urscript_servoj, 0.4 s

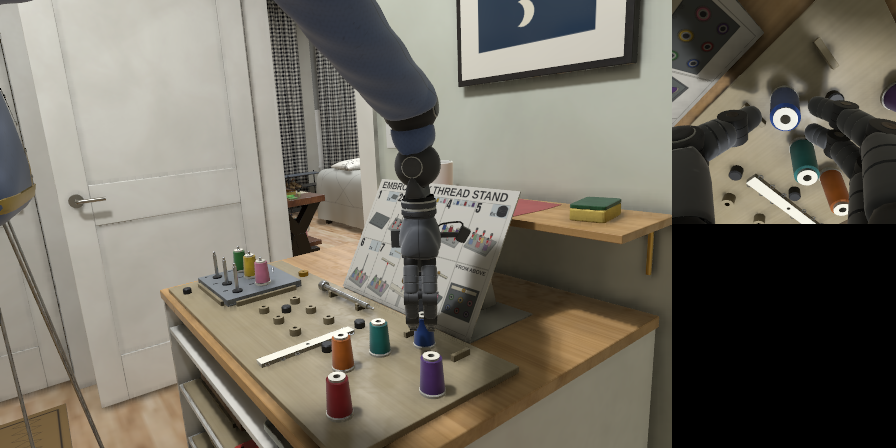R joints 96 47 -124 88 -61 5 -102, 797 -438 77, -1 0 -100, -60 -80 1, 45, tips 0 -34 176, 15 33 178, -15 33 178. Torso joints 823. Camera 344 -1099 422, 40 89 -21, 90 -42 -8
servoj([1.6674, 0.8225, -2.1627, 1.5324, -1.0632, 0.0835, -1.7872])
rq_move(179)
set_thumb([0.000, -0.034, 0.176])
set_index([0.015, 0.033, 0.178])
set_middle([-0.015, 0.033, 0.178])
set_torso([0.823])

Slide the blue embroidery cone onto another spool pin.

servoj([1.6624, 0.8179, -2.1726, 1.5272, -1.0453, 0.0821, -1.7859])
set_middle([-0.015, 0.034, 0.178])
set_torso([0.821])
